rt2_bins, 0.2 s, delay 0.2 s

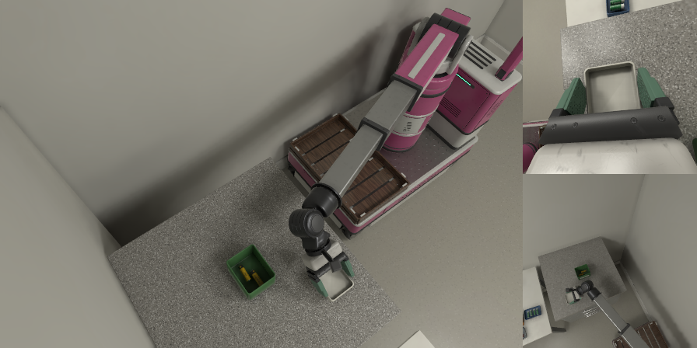R 876 467 53, 1 77 -64, 100 0 1, 79. Camera 1208 587 1145, -29 -40 -87, -81 58 1

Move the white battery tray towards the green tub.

0 139 94 128 128 128 128 52
